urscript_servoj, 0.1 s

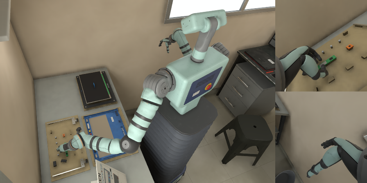R joints 20 18 4 115 56 -119 49, 467 -277 1062, 0 0 -100, 100 0 0, 81, tips 13 -10 103, 18 89 104, 3 90 105. L joints -25 41 19 76 37 -39 73, 206 681 837, 29 -8 -95, -26 -96 0, 8, tips 14 -25 91, 15 -54 91, 5 -37 62. Torso joints 401. Base. Camera -448 761 2005, 51 -45 -73, -59 -80 9
servoj([0.3427, 0.3129, 0.0721, 2.0113, 0.9830, -2.0849, 0.8622]) # right
rq_move(0) # right
set_thumb([0.013, -0.010, 0.103]) # right
set_index([0.018, 0.089, 0.104]) # right
set_middle([0.003, 0.090, 0.105]) # right
servoj([-0.4422, 0.7209, 0.3352, 1.3267, 0.6384, -0.6787, 1.2777]) # left
rq_move(230) # left
set_thumb([0.014, -0.025, 0.091]) # left
set_index([0.015, -0.054, 0.091]) # left
set_middle([0.005, -0.037, 0.062]) # left
set_torso([0.401])
set_base([0.000, 0.000, 0.0000])

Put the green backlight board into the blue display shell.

servoj([-0.4320, 0.7153, 0.3298, 1.3093, 0.6295, -0.6659, 1.2716]) # left
rq_move(248) # left
set_thumb([0.014, -0.029, 0.091]) # left
set_index([0.015, -0.050, 0.092]) # left
set_base([0.000, 0.000, -0.0004])
